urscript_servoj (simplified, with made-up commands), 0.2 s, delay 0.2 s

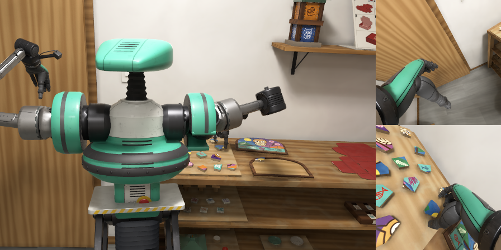R joints -42 109 26 88 123 -28 -28, 549 -433 45, 2 1 -100, 93 36 2, 51, tips 15 2 125, 15 92 126, 6 43 74, -10 40 66, -21 39 59. L joints 88 88 -44 115 87 -88 27, 447 373 329, 1 0 -100, -100 0 -1, 96, tips 15 12 123, 21 -106 124, 4 -106 125, -13 -107 122, -28 -104 102. Torso joints 216. Base. Camera -942 15 681, 93 -17 -33, -16 -99 5
right: servoj([-0.7382, 1.8957, 0.4455, 1.5396, 2.1494, -0.4801, -0.4965])
right: rq_move(120)
right: set_thumb([0.015, 0.002, 0.125])
right: set_index([0.015, 0.092, 0.126])
right: set_middle([0.006, 0.043, 0.074])
right: set_ring([-0.010, 0.040, 0.066])
right: set_little([-0.021, 0.039, 0.059])
left: servoj([1.5283, 1.5297, -0.7645, 2.0145, 1.5253, -1.5393, 0.4744])
left: rq_move(0)
left: set_thumb([0.015, 0.012, 0.123])
left: set_index([0.021, -0.106, 0.124])
left: set_middle([0.004, -0.106, 0.125])
left: set_ring([-0.013, -0.107, 0.122])
left: set_little([-0.028, -0.104, 0.102])
set_torso([0.216])
set_base([0.000, 0.000, 0.0000])

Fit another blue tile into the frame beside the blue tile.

right: servoj([-0.8082, 1.9107, 0.4672, 1.5276, 2.1727, -0.4397, -0.5295])
right: rq_move(178)
right: set_thumb([0.015, 0.017, 0.125])
right: set_index([0.015, 0.075, 0.126])
left: servoj([1.5285, 1.5310, -0.7642, 2.0156, 1.5262, -1.5390, 0.4745])
set_base([0.000, 0.000, 0.0003])
